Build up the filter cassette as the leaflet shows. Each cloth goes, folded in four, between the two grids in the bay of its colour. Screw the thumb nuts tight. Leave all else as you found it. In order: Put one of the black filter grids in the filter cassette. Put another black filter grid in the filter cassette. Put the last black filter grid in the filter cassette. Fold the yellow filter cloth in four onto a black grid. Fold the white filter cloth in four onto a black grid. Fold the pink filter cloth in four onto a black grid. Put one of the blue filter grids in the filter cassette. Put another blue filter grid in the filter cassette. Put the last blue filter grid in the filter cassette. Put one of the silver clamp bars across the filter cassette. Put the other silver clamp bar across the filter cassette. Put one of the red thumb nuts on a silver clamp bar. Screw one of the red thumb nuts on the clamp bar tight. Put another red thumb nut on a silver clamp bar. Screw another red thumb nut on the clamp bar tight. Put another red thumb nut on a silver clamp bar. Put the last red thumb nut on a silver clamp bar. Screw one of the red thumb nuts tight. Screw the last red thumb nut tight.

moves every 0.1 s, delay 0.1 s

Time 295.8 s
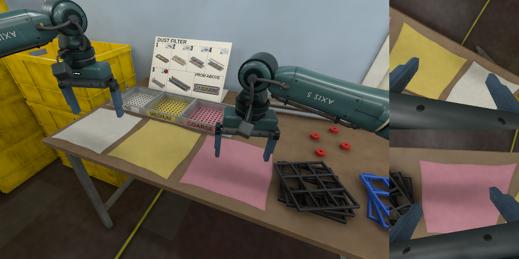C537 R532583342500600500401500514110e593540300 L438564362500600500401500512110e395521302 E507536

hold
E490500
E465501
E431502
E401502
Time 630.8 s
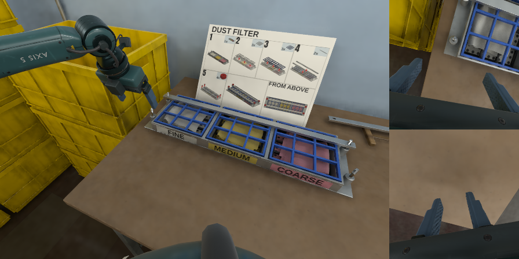C543 R696595220500600501599500512039e628531197 L460581374513594532593499464100e396531302 E506543

B475476546
B483484531
B493493513
B500499502
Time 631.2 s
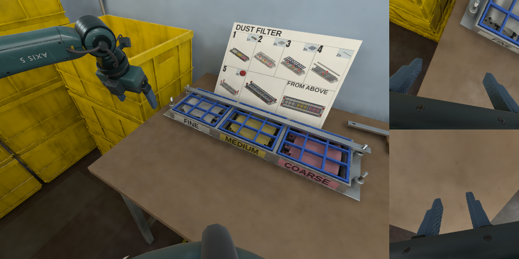C543 R696595220499600501599501512039e626531196 L460581374513594532593500464100e396531306 E506543

B501501500
B499499503
B497498505
B496497506
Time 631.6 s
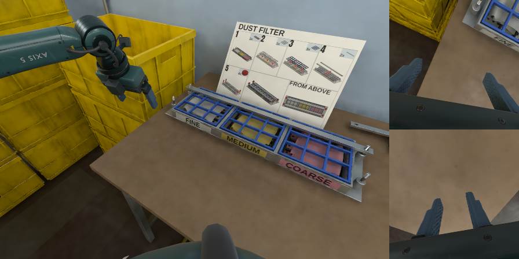C543 R696595220500600500599500512039e626531196 L460581374513594532593499464100e397531306 E506543

B496496507
B496495508
B495495509
B494495510
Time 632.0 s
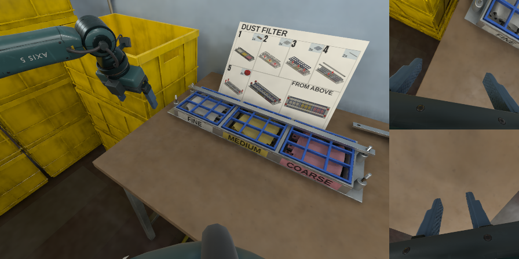C543 R696595220499600501599500512039e626531196 L460581373513594532593499464100e396531305 E506543

B494495512
B493494512
R500500500 B493493513
B493493513
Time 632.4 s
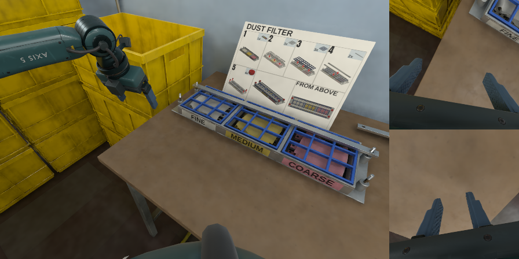C543 R696595220499600500599500512039e626531196 L460581373513594532593499464100e397531306 E506543

B493493514
B492493514
B492493515
B492493515
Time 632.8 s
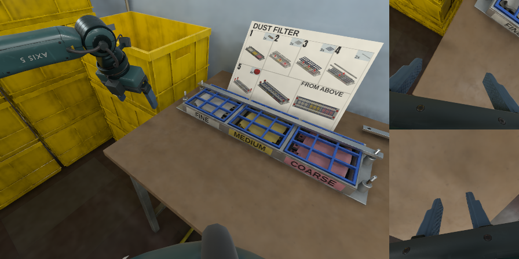C543 R696595220499600501599500512039e627531196 L460581373513594532593499464100e396531305 E506543

L500500500 B492492515
B491492515
B492492515
B492493515
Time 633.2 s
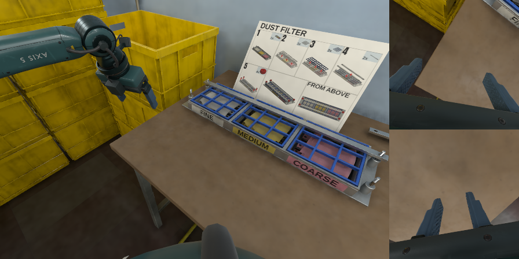C543 R696595220499600500599501512039e627531196 L460581373513594532593499464100e396531305 E506543

B492493514
B492493514
B493493513
B494494513
